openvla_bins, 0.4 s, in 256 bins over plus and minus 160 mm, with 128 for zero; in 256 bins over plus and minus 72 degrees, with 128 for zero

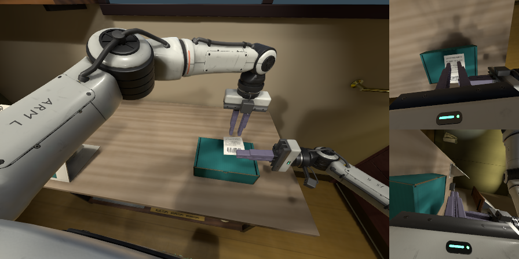R 164 89 472, -98 -2 19, -12 -72 -69, 0. L 159 8 506, 0 71 71, 99 10 -10, 20. Base. Head 12 45. Camera 541, 0 -71 -71

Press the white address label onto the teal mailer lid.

126 154 146 128 128 128 0 127 159 159 128 128 128 40 128 128 128 128 128
